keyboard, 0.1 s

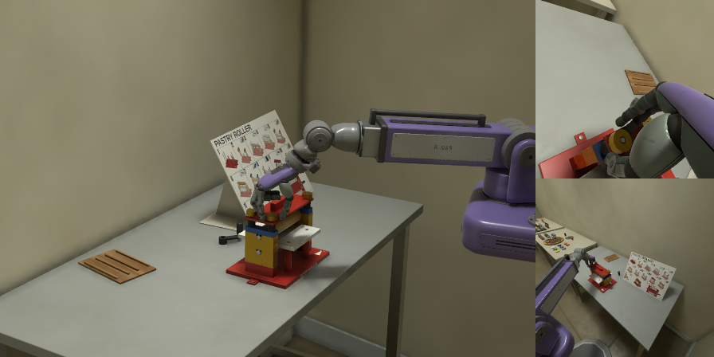R 21 760 1942, 0 100 0, -100 0 -5, 34, tips 15 23 122, 24 72 123, 7 72 123, -9 31 78, -18 32 70. Base. Camera 1800, 0 32 95, 100 -1 0

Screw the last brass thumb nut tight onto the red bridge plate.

> x3 thumb 0 2 0 index 0 -4 0 middle 0 -2 0
